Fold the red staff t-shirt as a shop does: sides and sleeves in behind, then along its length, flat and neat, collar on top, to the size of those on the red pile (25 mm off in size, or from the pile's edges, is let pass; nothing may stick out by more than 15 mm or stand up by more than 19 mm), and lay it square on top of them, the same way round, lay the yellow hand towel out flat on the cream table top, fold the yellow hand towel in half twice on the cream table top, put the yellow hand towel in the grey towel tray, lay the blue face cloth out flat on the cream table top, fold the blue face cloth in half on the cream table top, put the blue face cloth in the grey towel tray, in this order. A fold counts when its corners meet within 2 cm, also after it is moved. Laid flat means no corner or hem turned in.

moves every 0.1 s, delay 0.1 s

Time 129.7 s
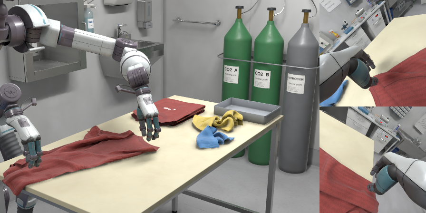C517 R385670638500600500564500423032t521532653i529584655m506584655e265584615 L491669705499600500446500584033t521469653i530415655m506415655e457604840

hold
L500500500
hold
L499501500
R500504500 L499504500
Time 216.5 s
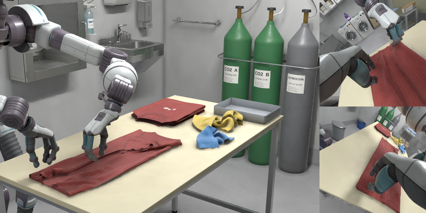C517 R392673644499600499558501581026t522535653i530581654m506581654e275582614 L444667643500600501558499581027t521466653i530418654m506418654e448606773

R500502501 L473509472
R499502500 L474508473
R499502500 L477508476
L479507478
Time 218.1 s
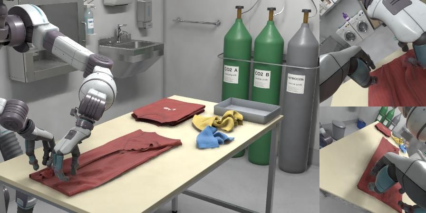C517 R392676645499600499558501581026t522535653i530581654m506581654e275583614 L423675621500600500558500581027t521466653i530418654m506418654e434610751

R499512500 L500514499501500500500
R499511500 L501513500
R499510500 L500511500
R500507500e502500500 L500508500
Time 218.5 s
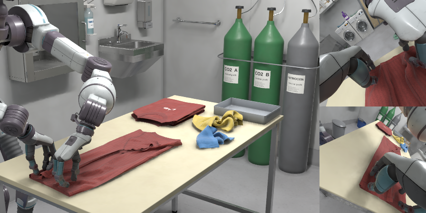C517 R391681645499600499558501581026t522535653i530581654m506581654e276586615 L423681620500600501558499581027t521466653i530418654m506418654e432612750

R500503500e502499500
Re501499500 L500501500
hold
hold
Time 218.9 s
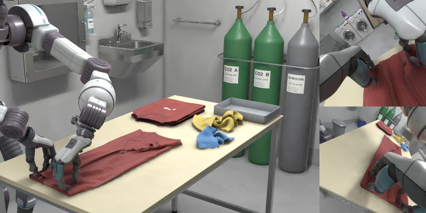C517 R391683645499600499558501581026t522535653i530581654m506581654e276586615 L423683620500600501558499581027t521466653i530418654m506418654e431613749

hold
hold
R500502500 L500502500
R500503500 L500503500
R500503500 L500504500
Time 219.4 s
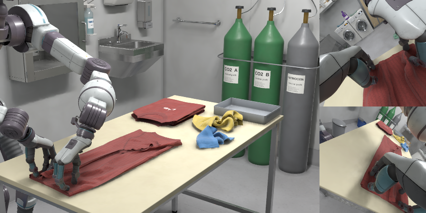C517 R391684645499600499558501581026t522535653i530581654m506581654e277586615 L423684620500600501558499581027t521466653i530418654m506418654e431614749

R500502500 L500503500
R500503500 L500504500
L500504500
R500502500
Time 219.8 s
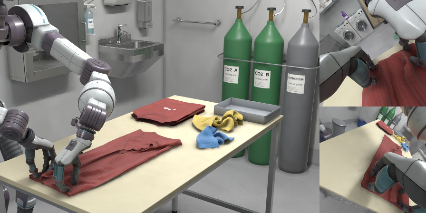C517 R391684645499600499558501581026t522535653i530581654m506581654e277586615 L423685620500600501558499581027t521466653i530418654m506418654e430614749

R500503500 L501504501i500500501m500500501
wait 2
R500502500
R500503500t500499500
Rm500501501
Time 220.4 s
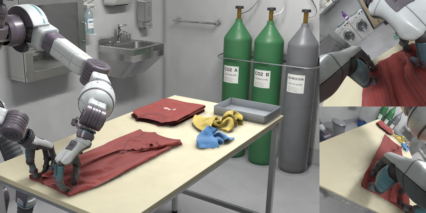C517 R391685645500600499558501581026t521535653i530581654m506581654e277587615 L423684620500600500558500581027t521466653i530419655m506418655e430615749

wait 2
Rt500503500i500498500m500497500 Lt500497500i500505500m500504500
R501503500t500504500i500496500m500495500 L501505501t500495500i500506500m500505500
R501503501t500504500m500495500 L502505502i500507500m500506500
R501503501t500504500i500496500m500495500 L503504503t500496500i500507500m500505500
R501503501t500504500i500496500m500495500 Lt500496500i500507500m500505500
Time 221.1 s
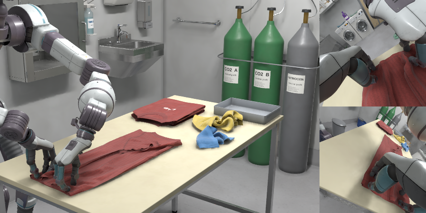C517 R391685645500600499558501581019t521537653i530578654m506577654e277587615 L423684621500600500558500581018t521462653i530424655m506423655e430615750

R502503502t500504500i500496500m500495500 L502505502t500496500i500507499m500505500
Rt500505500i500496500m500495500 L502505502t500496500i500508499m500505500
R501503501t500505500i500496500m500495500 L502504502t500495500m500506500
R501503501t500506500i500496500m500495500 L502504503t500494500i500501500m500506500
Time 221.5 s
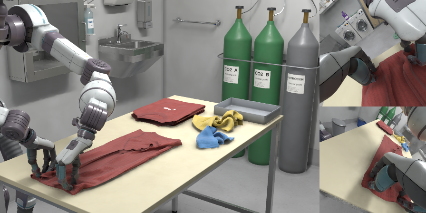C517 R392685646500600499558501581010t521541654i530573654m506571655e278587615 L424684621500600500558500581007t521459654i530432655m506430655e431615750

R502504501t500506500i500495500m500495500 L502505503t500493499m500506499
R502503501t500507499i500495500m500494499 L502505502t501493499m500506499
R501503501t500508499i500495500m500494499 L502505502t501493499m500506499
R501504501t500508499i500494500m500494500 L502504502t501494498i500505498m501502498
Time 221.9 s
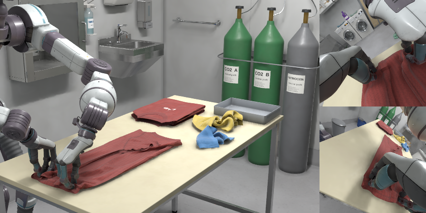C517 R393685647499600499558501581002t521545654i530569655m506566655e278587615 L424684622500600500558499581001t521455654i530432655m505435655e432615751

R501504501t500502499i500494499 L503505502t502484495i500513496m501506497
R501504501t500506498i500496499m500498499 L503505502t503474490i499519493m501509495
Rt501518495i499492497m500495497 Lt504471489i499520492m501511495
R500503500t503528491i499486494m501492496
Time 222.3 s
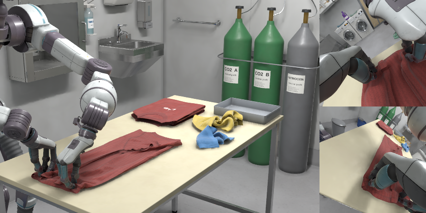C517 R393685647500600499558501581000t521544654i530564655m506562655e279587615 L424684623500600500558499581000t521454653i530434655m506435655e432615752

Rt504534487i499481492m501490495
L501505501
hold
Ri492484493
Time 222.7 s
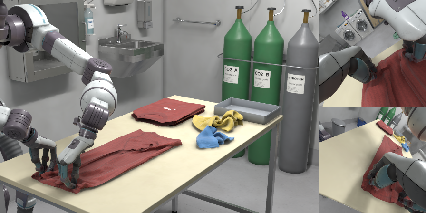C517 R393685647499600499558501581000t521549654i536562655m506560654e279587615 L425684623501600500558499581000t521453654i531434655m506435655e432615752

hold
Ri494483492
Rt507529488
Ri500480491
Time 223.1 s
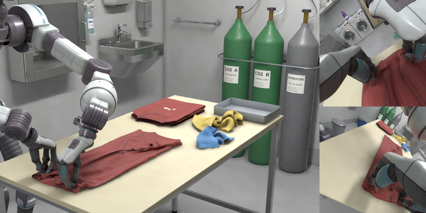C517 R393685648499600499558501581000t518551653i530565655m505560654e279587615 L425684623501600500558499581000t521453654i531434655m506435655e432615752

hold
R501501499 L501504501
R501497500 L501500502
R502492501500500501500 L502494502500501501500
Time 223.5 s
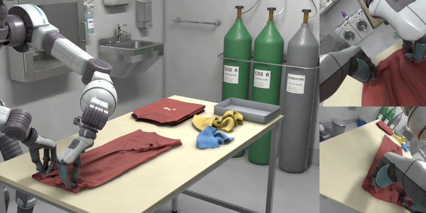C517 R393685648499600499558501581000t517551653i525565655m505560654e279587615 L425684623501600500558499581000t521453654i531434655m506435655e432615752

R502487502499500501500 L503489503
R503484503499500501500 L503484503499500501500
R503482504499500501500 L503481504499500501500
R504481505498500501500 L504480505499500501500
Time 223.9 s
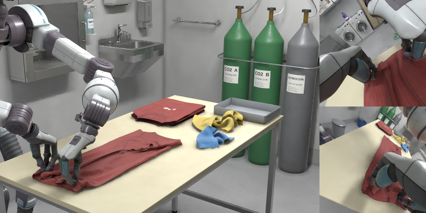C517 R394680648498600498558502581000t517551653i526565655m505560654e279585614 L426680624500600500559500581000t521453654i531434655m506435655e434614754

R505479506e504488499 L505480506498500501500
R505478507499500502500e507488499 L506479507498500502500
R506478508498500502500e507488499 L506478507
R507478508e507489499 L507478508499500502500
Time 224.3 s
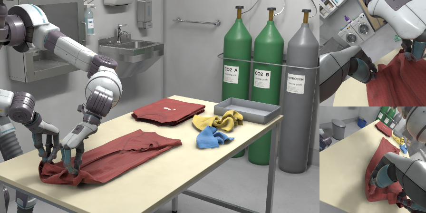C517 R396671651497600496558505581000t517551653i526565655m505560654e280581614 L427671626498600497559504581000t521453654i531434655m506435655e438611758

R508478509499500501500 L507478508498500502500e511491512
R507479509499500502500 L508480509
R508480510498500502500 L509480509499500501500
R508483510 L508484510499500502500
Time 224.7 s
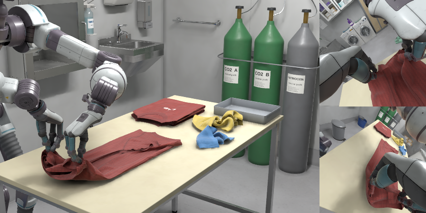C517 R399661654495600494558508581000t517551653i526565655m505560654e283576614 L431661630496600495558506581000t521453654i531434655m506435655e443607763

R508485509499500501500 L508484509498500501500
R507486508499500501500 L506486507m500511495
R505488507 L506489506499500501500
R504492505499500500500 L504492505
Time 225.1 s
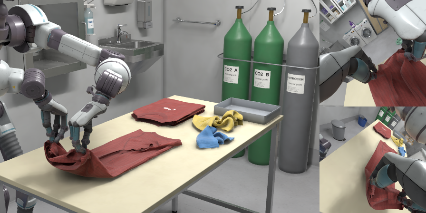C517 R402654658493599491558511581000t517551653i526565655m505560654e287573614 L434654634495600493558509581000t521453654i531434655m506435655e446606768

R502496502 L502496503
hold
hold
hold
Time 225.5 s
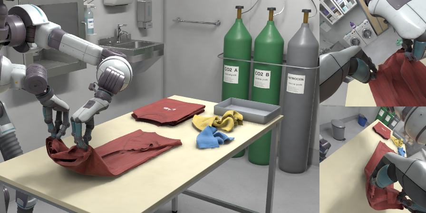C517 R403652659493599490558512581000t517551653i526565655m505560654e288572614 L435652635494600492558510581000t521453654i531434655m505436655e447605769

hold
hold
R499506498 L500505497
R496512494501500499500 L499512493501500499500
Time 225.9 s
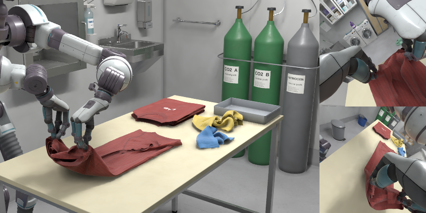C517 R403652659493599490558512581000t517551653i526565655m505560654e288572614 L435652635494600492558510581000t521453654i531434655m505436655e447605769

R493520490502500499500e492508500 L497520488502500498500
R491525487503500498500e490509500 L496524484502500498500
R492526487503500498500 L496525483502500498500
R491526488502500498500 L496526484502500498500
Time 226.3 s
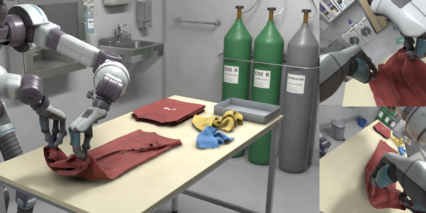C517 R400661655495600494558508581000t517551653i526565655m505560654e285575614 L434661629496600495559506581000t521453654i531434655m505436655e443607763

R493521488502500498500 L496521485502500498500e488501481
R493519489502500498500 L496519487502500498500
R494518490502500498500 L497517487502499498500
R494517489502500498500 L496517488502499498500
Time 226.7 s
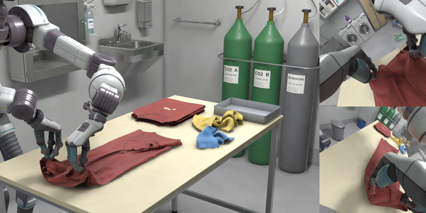C517 R397670650498600497558504581000t517551653i526565655m505560654e281581614 L433670623498600498559502581000t521453654i531434655m505436655e437608754

R494516491 L497516490502500498500
R496514493501500499500e498505501 L498514491
R498513495e501502500 L499512493
R498511496 L499511495
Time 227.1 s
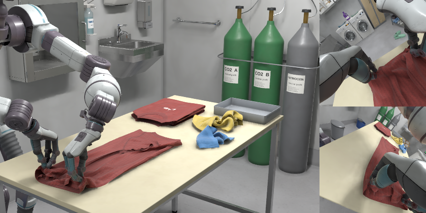C517 R395677646500600499558501581000t517551653i526565655m505560654e278584614 L431676619500600501558499581000t521453654i531434655m505436655e431610747

R498511498 L499512497500500499500
R499508497 L500508497
R499508498 L499507498
R499506499 L499506499
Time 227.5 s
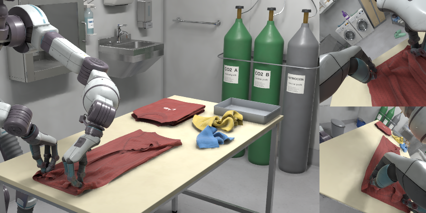C517 R394681645500600499558501581000t517551653i526565655m505560654e279586614 L431681618501600501558499581000t521453654i531434655m505436655e428612745

L500503499
hold
R500500500
hold
hold
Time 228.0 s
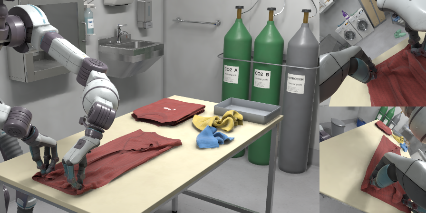C517 R394682645500600499558501581000t517551653i526565655m505560654e279587615 L431682617501600501558499581000t521453654i531434655m505436655e428612744

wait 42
R500501499t506524491i503483493m501496497 L500501500t503476490i498516493m501507495
R500503499t505503497i503501499m499512502 L499502499t501495497i499498499m500492499
R499504499t505488500i503519501m500522501 L499503499t500517500i499482500m500475501
R499503499t503474501i502523500m499529501 L499503499t500526500i499477500m500473500
Rt502468501i501521499m501524499 L499502499i499482500e499496498
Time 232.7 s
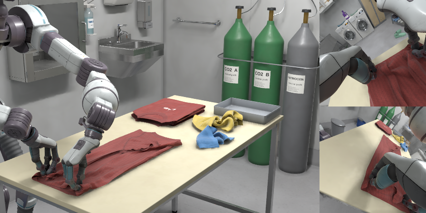C517 R394683645499600499558501581000t520550652i529571655m505570655e279587615 L431683617501600501558499581006t522454652i530429655m505426655e427613744

R500500499t500481500i501514499m501515499 Lt500512500i500488499e500494498
Rt500494500i500506500m501505500 L500499499t500503500
Ri500502500 L499501500500500501500
R500500499t500501500
